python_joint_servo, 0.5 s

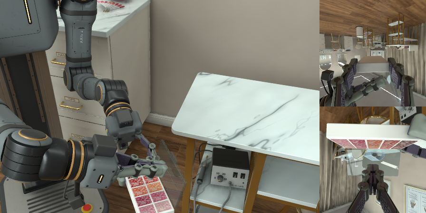R joints 60 -19 36 51 -73 -74, 664 182 454, 11 90 -42, -99 12 0, 0. L joints -4 -8 118 6 -43 -14, 602 170 391, 94 -10 -32, 11 99 0, 64. Torso joints 601. Camera 1045 -8 881, -74 38 -56, 45 89 1
right.servo_j([1.039, -0.340, 0.632, 0.898, -1.274, -1.287])
right.gripper.move(0.000)
left.servo_j([-0.075, -0.139, 2.064, 0.100, -0.751, -0.244])
left.gripper.move(0.064)
torso.move(0.601)

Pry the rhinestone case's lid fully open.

right.servo_j([0.874, -0.276, 0.794, 0.950, -1.405, -0.800])
left.servo_j([-0.288, -0.155, 2.207, -0.335, -0.668, 0.172])
left.gripper.move(0.052)
